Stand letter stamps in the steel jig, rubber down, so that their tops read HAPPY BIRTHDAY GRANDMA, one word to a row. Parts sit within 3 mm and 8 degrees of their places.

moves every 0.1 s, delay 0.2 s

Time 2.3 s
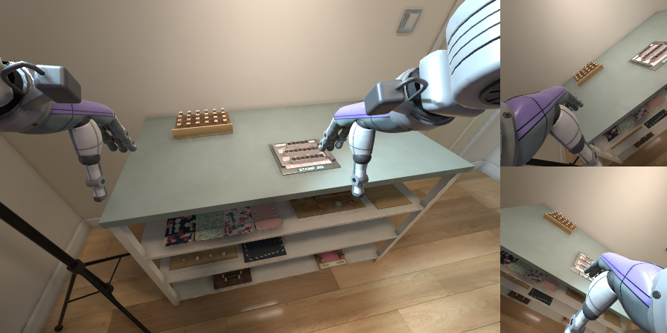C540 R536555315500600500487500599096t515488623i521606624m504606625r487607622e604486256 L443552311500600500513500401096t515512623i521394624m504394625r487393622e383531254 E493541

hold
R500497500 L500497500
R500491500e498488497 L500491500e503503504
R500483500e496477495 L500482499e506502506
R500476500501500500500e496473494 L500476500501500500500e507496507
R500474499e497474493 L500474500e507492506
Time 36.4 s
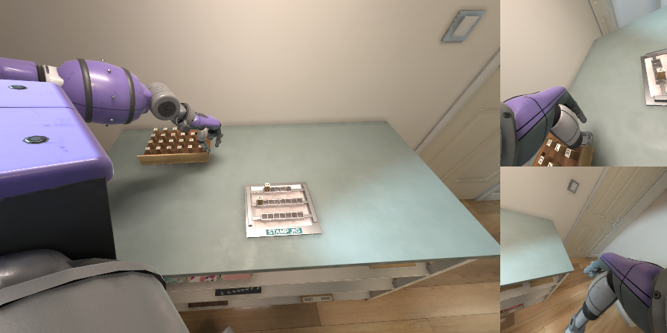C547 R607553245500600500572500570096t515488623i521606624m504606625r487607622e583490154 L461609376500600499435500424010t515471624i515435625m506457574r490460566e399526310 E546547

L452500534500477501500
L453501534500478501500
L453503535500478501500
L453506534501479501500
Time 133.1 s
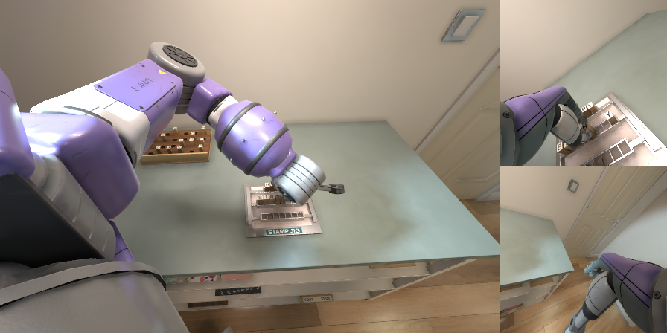C547 R606553245500600500572500570096t515488623i521606624m504606625r487607622e582490154 L522618331500600500506500400003t515466624i516441625m507455562r490457555e463540339 E546547

hold
hold
L499500499
L499501498
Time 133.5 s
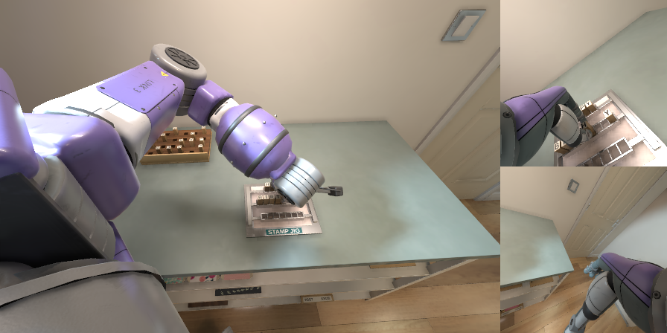C547 R606553245500600500572500570096t515488623i521606624m504606625r487607622e582490154 L522619331500600500506500400003t515467624i516442625m507455562r490457555e463540339 E546547

L499502499
L500503499
hold
L500502500
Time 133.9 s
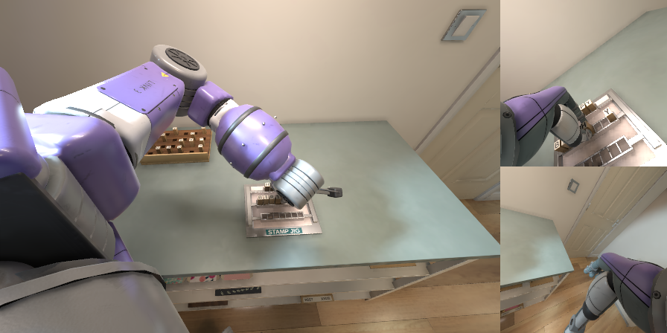C547 R606553245500600500572500570096t515488623i521606624m504606625r487607622e582489154 L521620331500600500506500400003t515467624i516442625m507455562r490457555e463541339 E546547

hold
hold
hold
L500501500t501496499i501503499
Lt500501500i500501500
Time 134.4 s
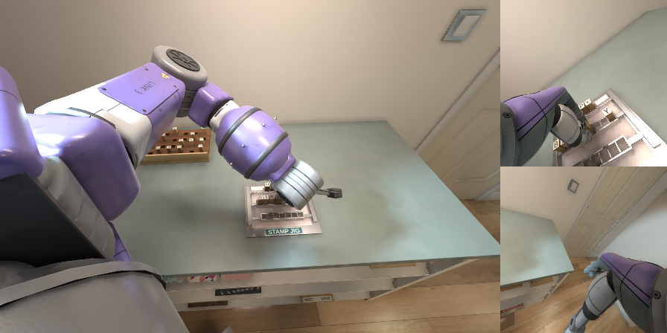C547 R606553245500600500572500570096t515488623i521606624m504606625r487607622e582490154 L521620331500600500506500400003t515467624i516442625m507455562r490457555e463541339 E546547

Li500499500
Lt500502500i500498500
Lt500502500i500498500
Lt500502500i499497500
Li499497500m500500502r500501502
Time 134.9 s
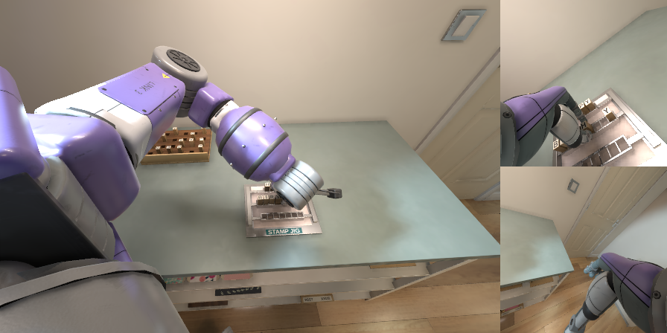C547 R606553245500600500572500570096t515488623i521606624m504606625r487607622e582490154 L521620331500600500506500400006t515469624i516440625m507455562r490457555e464541339 E546547

Li499497500m500503504r500501505
L500493500m500500505r500502508
L500482500m500502505r500502507
L496477504499501499500m500500507r500501505
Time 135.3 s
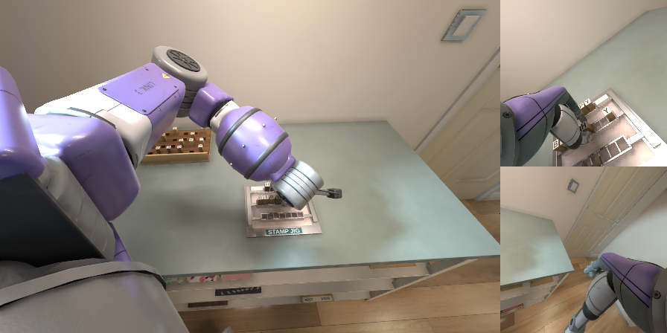C547 R606553245500600500572500570096t515488623i521606624m504606625r487607622e582489154 L521619331500600500506500400008t515470624i515436625m507457566r490458560e463540339 E546547

L488480510497503497500m500500505r500501503
L479485519497502497500t500501500m500499504r500500502e460486498
L471490526499501499500e456488495
L465494532501500501500m500500502e454493491
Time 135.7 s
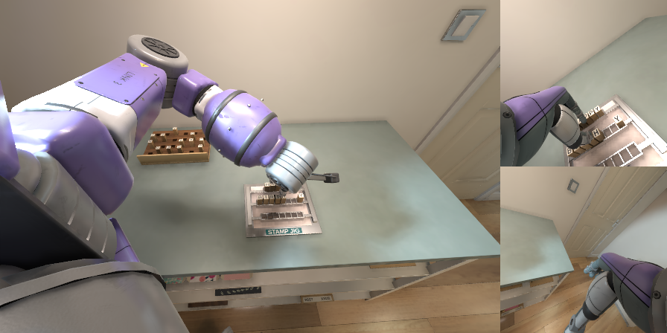C547 R606553245500600500572500570096t515488623i521606624m504606625r487607622e582490154 L518611334503600497504497400009t515470624i515436625m507457572r490460565e456537339 E546547

L459498537502498502500e451495488
L457499538502498502500e454498484
L456500539502499502500e454499481
L456500540501499501500
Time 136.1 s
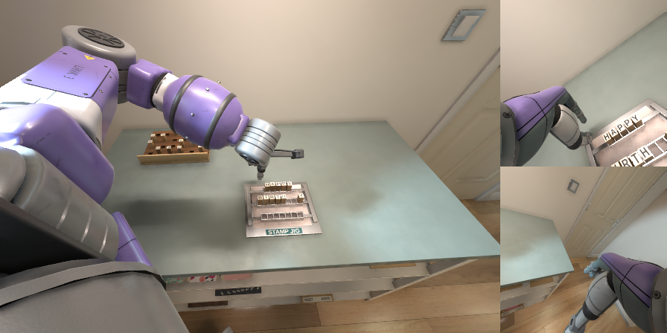C547 R606553245500600500572500570096t515488623i521606624m504606625r487607622e582490154 L500609350501600499506499400010t514471624i515436625m507457574r490460566e431532334 E546547

L455500541
L456500539
L456500540
L456500540
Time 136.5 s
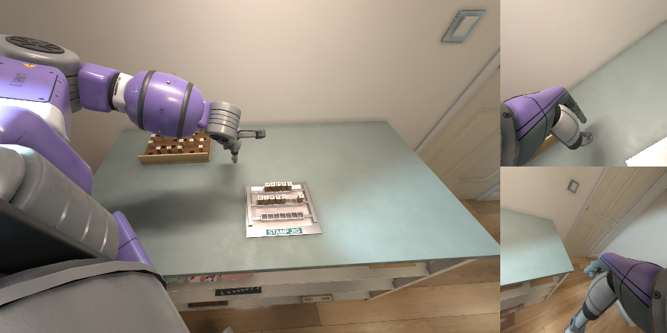C547 R607553245500600500572500570096t515488623i521606624m504606625r487607622e583490154 L480610367500600499506499400010t514471624i515436625m507457574r490460566e414533324 E546547

L456500540
L456501539
L456503540e494502493
L458507538e499503498
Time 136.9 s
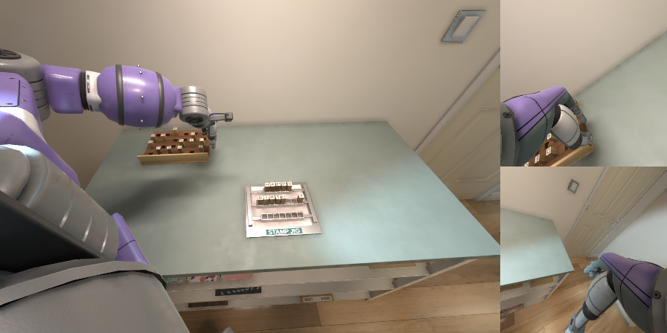C547 R607553245500600500572500570096t515488623i521606624m504606625r487607622e583490154 L461610385500600499506499400010t514471624i515436625m507457574r490460566e406533318 E546547

L461509535e502502502
L469509528
L478508520
L487505512
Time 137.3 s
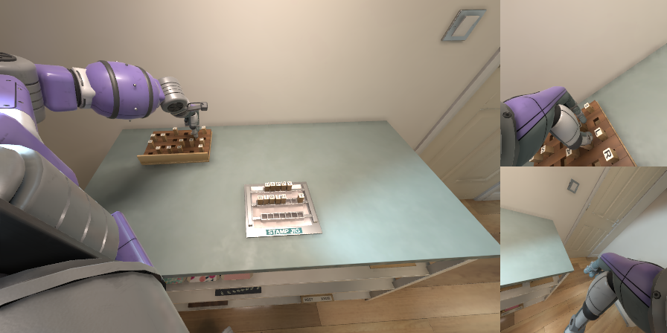C547 R606553245500600500572500570096t515488623i521606624m504606625r487607622e582490154 L445613399500600499506499400010t514471624i515436625m507457574r490460566e407533318 E546547

L493503506
hold
hold
hold
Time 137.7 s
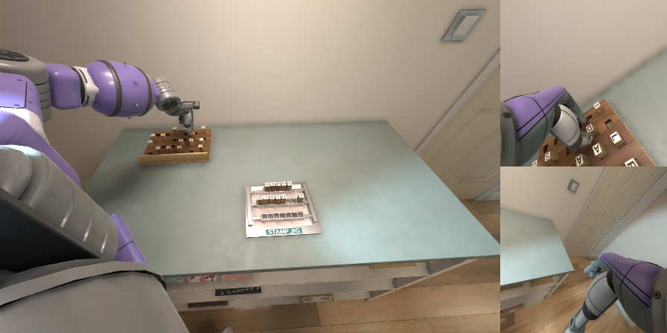C547 R606553245500600500572500570096t515488623i521606624m504606625r487607622e582489154 L441615403500600500506500400010t514471624i515436625m507457574r490460566e408533320 E546547

L500500500
hold
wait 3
L501506501
L502512501
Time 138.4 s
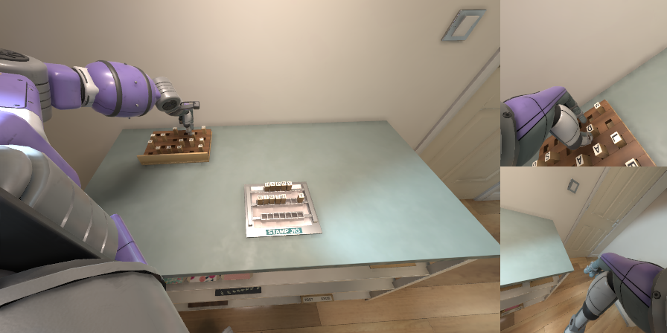C547 R606553245500600500572500570096t515488623i521606624m504606625r487607622e582489154 L441615403500600500506500400010t514471624i515436625m507457574r490460566e408533320 E546547

L501513501
L500509501t500498500i500503500
L500505500t501496500i501505500
hold
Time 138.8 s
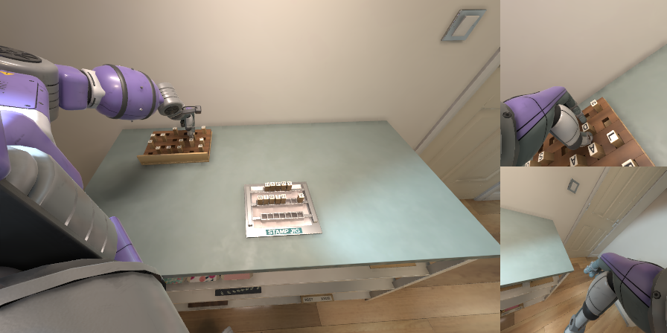C547 R606553245500600500572500570096t515488623i521606624m504606625r487607622e582489154 L441619403500600500507500400009t514471624i515436625m507457574r490460566e411534322 E546547

Lt500496500i500504500
Lt500497500
Lt500499500
Lt501496499i501506498m500500499r500500499
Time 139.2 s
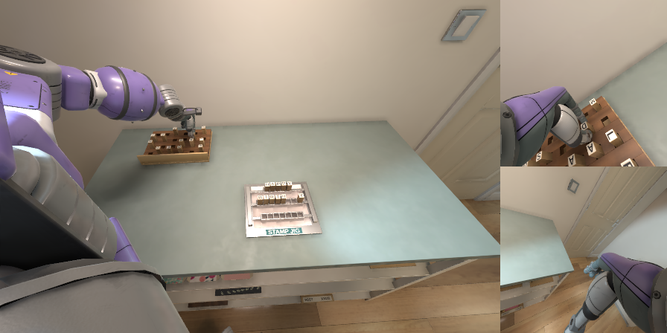C547 R606553245500600500572500570096t515488623i521606624m504606625r487607622e582490154 L441620403500600500506500400004t515467624i516440626m507457574r490460566e411534322 E546547

Lt501493498i502509497m500500497r500500497
L500499500
L500492500t500491497i501508497m500500497r500500497
L500484500m500500497r500500497
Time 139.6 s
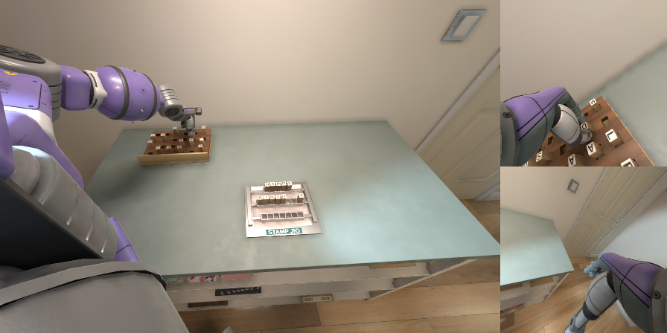C547 R606553245500600500572500570096t515488623i521606624m504606625r487607622e582489154 L441620403500600500506500400002t515467624i516442625m507457572r490460564e411534322 E546547

L500475500m500500497
L501470499500501500500t501492498m500500497r500500497
L507473494500506500500
L513480488500514500500m500500497r500499497
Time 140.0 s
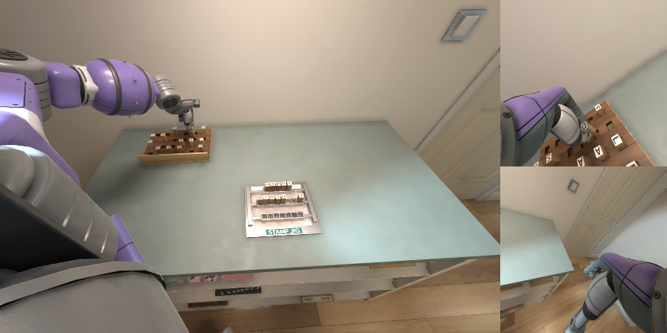C547 R606553245500600500572500570096t515488623i521606624m504606625r487607622e582490154 L441610403500600500506500400002t515466624i516442625m507457568r490460560e407533318 E546547

L521488482500522500500e489502488
L527493476500529500500i501508498m500500497r500499498e490504487
L532497471500535500500
L537498468500539500500m500499498r500499499
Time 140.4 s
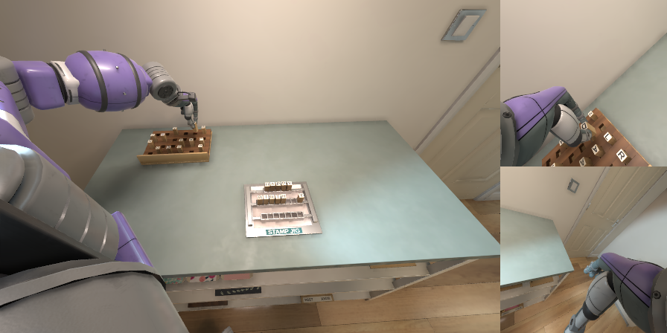C547 R606553245500600500572500570096t515488623i521606624m504606625r487607622e582489154 L448604397500600500481500402002t515466624i516442625m507457566r490459558e403533315 E546547

L537500467499539500500
L537500468499540500500
L538501467499541500500
L538501467499540499500
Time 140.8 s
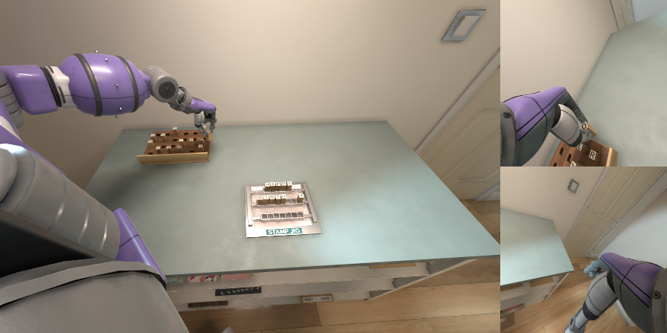C547 R606553245500600500572500570096t515488623i521606624m504606625r487607622e582490154 L466603382499600500425500433002t515466624i516442625m507456563r490458557e401533313 E546547

L538501466499541499500
L538500466499541500500
L538500467499540500500
L538501467499541500500
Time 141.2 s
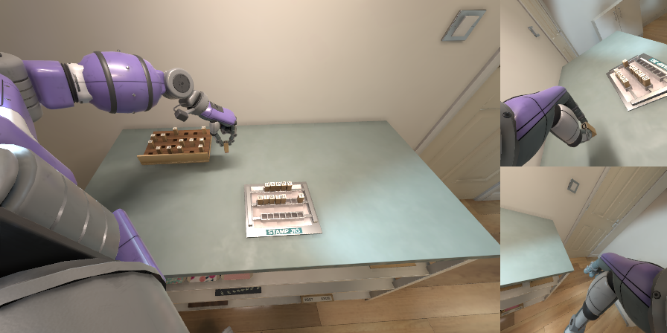C547 R607553245500600500572500570096t515488623i521606624m504606625r487607622e582489154 L482603367500600501401500487003t515466624i516442625m507456563r490458556e407533319 E546547

L537501467499540500500e533494526
L538500467500540500500
L537499469500539500500
L538501466499541500500
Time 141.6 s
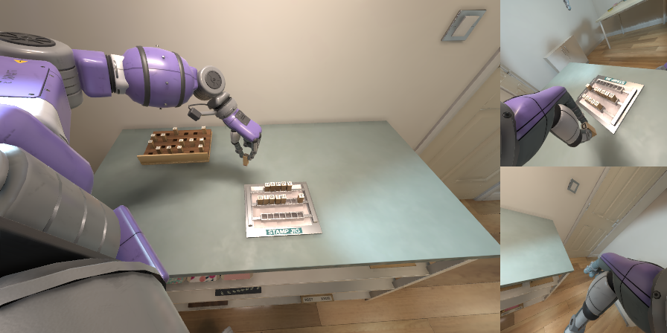C547 R607553245500600500572500570096t515488623i521606624m504606625r487607622e582489154 L496603355500600500408500540002t515466624i516442625m507456563r490458556e417531326 E546547

L538502467499540500500
L537504468500539500500e556498516
L534506470500536500500e554499511
L530507473500532500500e552503507
